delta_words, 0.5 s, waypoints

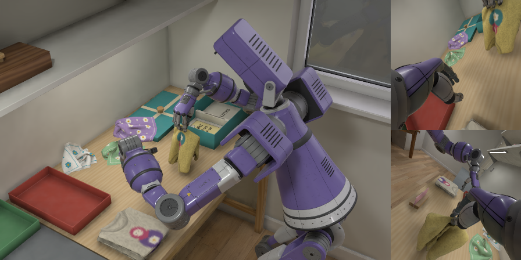R -48 1069 1618, -8 99 -12, -53 -14 -83, 0, tips 14 38 124, 22 50 126, 3 50 125, -13 47 122. L -239 1128 1407, 0 100 0, 30 0 -95, 30, tips 15 -24 124, 21 -69 125, 4 -70 125, -13 -70 121. Base. Camera 1281, 0 55 83, 100 0 0

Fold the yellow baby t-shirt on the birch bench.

R left 5 up 2 away 3 cw 3t505532484i497479489m502491495r500500500 L close 1t500501500i500500500 B500500500
